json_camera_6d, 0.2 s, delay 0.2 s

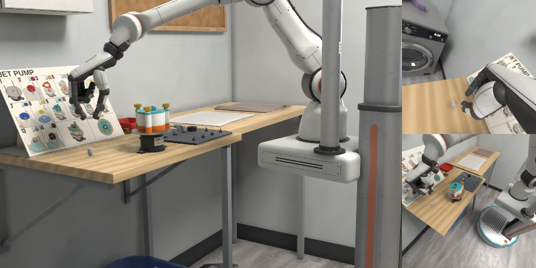R -342 -62 1481, 1 98 18, -99 3 -14, 7, tips 22 44 176, 23 83 177, 8 61 105, -14 57 93, -30 55 84. Base. Camera 1174, -2 -98 -18
{"arm": {"position": [-0.342, -0.062, 1.481], "rotation": [0.144, 0.177, -0.974, -0.990, 0.032, -0.140], "gripper": 0.007, "thumb": [0.022, 0.044, 0.176], "index": [0.023, 0.083, 0.177], "middle": [0.008, 0.061, 0.105], "ring": [-0.014, 0.057, 0.093], "little": [-0.030, 0.055, 0.084]}, "base": [0.000, 0.000, 0.000]}

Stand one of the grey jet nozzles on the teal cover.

{"arm": {"position": [-0.341, -0.040, 1.484], "rotation": [0.258, 0.162, -0.952, -0.966, 0.042, -0.255], "gripper": 0.006, "thumb": [0.021, 0.046, 0.176], "index": [0.022, 0.087, 0.178], "middle": [0.009, 0.062, 0.106], "ring": [-0.014, 0.057, 0.094], "little": [-0.030, 0.056, 0.085]}, "base": [0.000, 0.000, 0.000]}
